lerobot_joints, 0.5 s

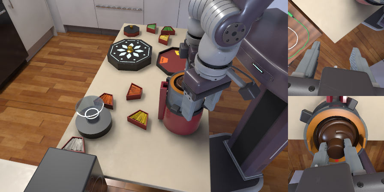R joints -36 19 20 117 0 24 47, 319 -4 242, -1 0 -100, -19 -98 1, 31. L joints -3 13 15 120 0 32 -72, 374 173 292, 0 0 -100, -97 -26 0, 58. Torso joints 785. Base. Camera 571 462 678, -14 -67 -72, -98 21 0
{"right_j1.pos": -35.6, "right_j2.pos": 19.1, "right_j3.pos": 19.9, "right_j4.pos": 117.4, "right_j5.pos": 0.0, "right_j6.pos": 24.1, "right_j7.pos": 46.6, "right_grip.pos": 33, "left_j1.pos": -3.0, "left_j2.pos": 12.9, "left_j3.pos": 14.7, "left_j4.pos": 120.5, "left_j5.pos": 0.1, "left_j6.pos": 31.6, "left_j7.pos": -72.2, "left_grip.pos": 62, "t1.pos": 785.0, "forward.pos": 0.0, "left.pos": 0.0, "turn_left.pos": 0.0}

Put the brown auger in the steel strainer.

{"right_j1.pos": -35.5, "right_j2.pos": 22.3, "right_j3.pos": 21.9, "right_j4.pos": 116.2, "right_j5.pos": 0.1, "right_j6.pos": 20.2, "right_j7.pos": 46.4, "right_grip.pos": 53, "left_j1.pos": -2.9, "left_j2.pos": 12.9, "left_j3.pos": 14.7, "left_j4.pos": 120.4, "left_j5.pos": 0.2, "left_j6.pos": 31.6, "left_j7.pos": -72.3, "left_grip.pos": 62, "t1.pos": 785.0, "forward.pos": 0.0, "left.pos": 0.1, "turn_left.pos": 0.0}
